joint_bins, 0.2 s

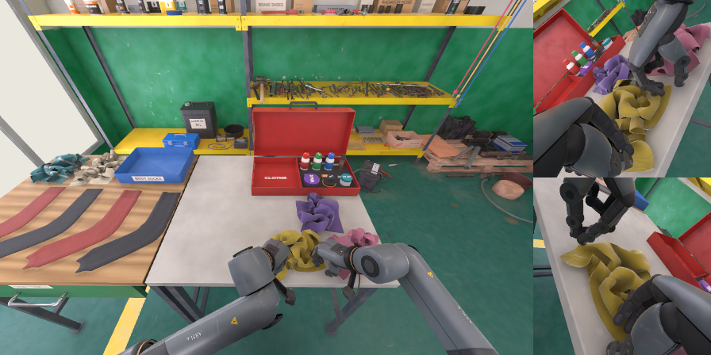R joints -16 36 -6 120 -135 61 159, 406 -177 841, 0 -1 -100, 82 57 0, 20, tips 17 29 124, 25 65 124, 6 65 124, -13 40 67. L joints 7 24 -60 126 -5 -79 39, 387 -31 877, 0 0 -100, -88 47 0, 0, tips 17 -43 123, 24 -53 125, 6 -50 124, -13 -40 63. Torso joints 700. Base. Head 0 42. Camera 134 0 1462, 74 0 -67, 0 -100 0

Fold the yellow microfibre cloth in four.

129 128 129 130 129 131 129 51 128 128 128 128 128 128 128 128 128 128 128 128 128 128 128 128 128 128 128 0 128 128 128 128 128 128 128 128 128 128 127 127 128 128 128 128 128 128
